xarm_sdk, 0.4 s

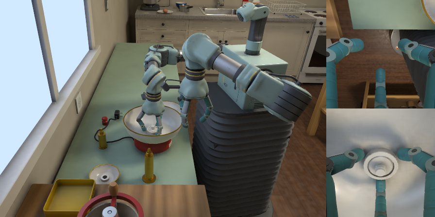R 485 82 77, 1 -2 -100, -97 23 -1, 58, tips 0 -36 146, 31 19 146, -33 19 146. L 405 315 263, 0 0 -100, 31 -95 0, 59, tips 0 38 147, 33 -18 147, -32 -19 147. Base. Camera 680 1027 733, -21 -84 -50, -97 23 3
right.set_servo_cartesian([484.7, 82.4, 76.7, -179.3, -0.9, -103.1])
right.set_gripper_position(346)
right.move_thumb(0.0, -36.4, 146.4)
right.move_index(31.5, 18.5, 146.4)
right.move_middle(-32.8, 19.2, 145.6)
left.set_servo_cartesian([404.7, 315.1, 263.0, 179.9, 0.2, 18.2])
left.set_gripper_position(355)
left.move_thumb(0.0, 38.2, 146.6)
left.move_index(32.5, -18.5, 146.9)
left.move_middle(-32.4, -19.0, 146.9)
base.move(0.0, 0.0, 0.0)

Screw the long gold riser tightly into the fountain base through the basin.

right.set_servo_cartesian([477.4, 56.1, 151.9, -179.5, -1.1, -105.7])
right.set_gripper_position(353)
right.move_thumb(0.0, -37.4, 146.4)
right.move_index(32.4, 18.5, 146.4)
right.move_middle(-33.1, 19.2, 146.3)
left.set_servo_cartesian([448.0, 309.7, 232.4, 179.9, 0.3, 51.8])
left.set_gripper_position(232)
left.move_thumb(0.0, 25.2, 144.1)
left.move_index(18.0, -9.9, 142.4)
left.move_middle(-17.9, -10.4, 142.4)
base.move(-0.1, 0.0, 0.0)
